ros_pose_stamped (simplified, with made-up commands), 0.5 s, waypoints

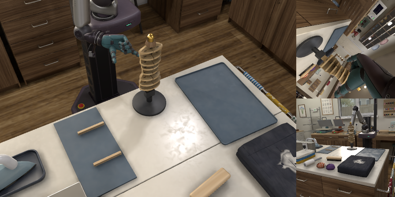R 472 -86 1078, 100 -4 0, 4 99 -15, 72, tips 15 -12 123, 15 106 124, 6 44 75, -10 40 66, -21 39 59. Base. Camera 1351 -525 1950, -56 35 -75, 51 86 1
pose: {position: {x: 0.4720, y: -0.0863, z: 1.0780}, orientation: {x: -0.038, y: 0.708, z: -0.065, w: 0.702}}
gripper: {position: 0.0722}
thumb: {thumb_x: 0.0151, thumb_y: -0.0124, thumb_z: 0.1229}
index: {index_x: 0.0152, index_y: 0.1057, index_z: 0.1236}
middle: {middle_x: 0.0059, middle_y: 0.0438, middle_z: 0.0746}
ring: {ring_x: -0.0097, ring_y: 0.0404, ring_z: 0.0661}
little: {little_x: -0.0211, little_y: 0.0395, little_z: 0.0591}
base: {forward: 0.0000, left: 0.0000, turn_left: 0.000}

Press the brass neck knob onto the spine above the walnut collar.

finished: true
